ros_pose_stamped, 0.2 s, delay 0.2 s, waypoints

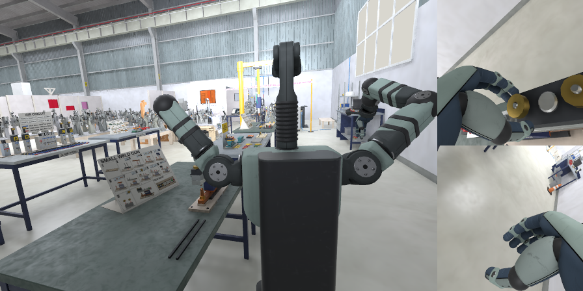R 507 -407 315, 1 -1 -100, 98 -20 1, 40, tips 12 13 104, 18 66 105, 4 66 105, -10 67 102. L 429 359 228, 0 0 -100, -32 95 0, 36, tips 12 -15 104, 20 -63 105, 5 -64 105, -8 -34 55. Base. Camera -652 105 518, 97 15 -19, 14 -99 -6
right_pose: {position: {x: 0.5074, y: -0.4067, z: 0.3152}, orientation: {x: 0.776, y: 0.631, z: -0.001, w: 0.006}}
right_gripper: {position: 0.0403}
right_thumb: {thumb_x: 0.0125, thumb_y: 0.0132, thumb_z: 0.1042}
right_index: {index_x: 0.0177, index_y: 0.0660, index_z: 0.1052}
right_middle: {middle_x: 0.0037, middle_y: 0.0662, middle_z: 0.1054}
right_ring: {ring_x: -0.0102, ring_y: 0.0666, ring_z: 0.1018}
left_pose: {position: {x: 0.4293, y: 0.3587, z: 0.2281}, orientation: {x: -0.161, y: 0.987, z: 0.001, w: 0.001}}
left_gripper: {position: 0.0361}
left_thumb: {thumb_x: 0.0123, thumb_y: -0.0148, thumb_z: 0.1040}
left_index: {index_x: 0.0199, index_y: -0.0632, index_z: 0.1054}
left_middle: {middle_x: 0.0055, middle_y: -0.0636, middle_z: 0.1049}
left_ring: {ring_x: -0.0081, ring_y: -0.0338, ring_z: 0.0555}
base: {forward: 0.0000, left: 0.0000, turn_left: 0.000}

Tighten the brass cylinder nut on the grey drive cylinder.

right_pose: {position: {x: 0.5074, y: -0.4072, z: 0.3150}, orientation: {x: 0.777, y: 0.629, z: 0.004, w: 0.005}}
right_gripper: {position: 0.0416}
right_thumb: {thumb_x: 0.0125, thumb_y: 0.0139, thumb_z: 0.1040}
right_index: {index_x: 0.0173, index_y: 0.0664, index_z: 0.1053}
right_middle: {middle_x: 0.0037, middle_y: 0.0660, middle_z: 0.1054}
right_ring: {ring_x: -0.0102, ring_y: 0.0665, ring_z: 0.1017}
left_pose: {position: {x: 0.4280, y: 0.3561, z: 0.2297}, orientation: {x: -0.517, y: 0.856, z: 0.000, w: 0.000}}
left_gripper: {position: 0.0369}
left_thumb: {thumb_x: 0.0122, thumb_y: -0.0147, thumb_z: 0.1040}
left_middle: {middle_x: 0.0055, middle_y: -0.0635, middle_z: 0.1049}
left_ring: {ring_x: -0.0081, ring_y: -0.0338, ring_z: 0.0556}
base: {forward: 0.0001, left: 0.0000, turn_left: 0.001}
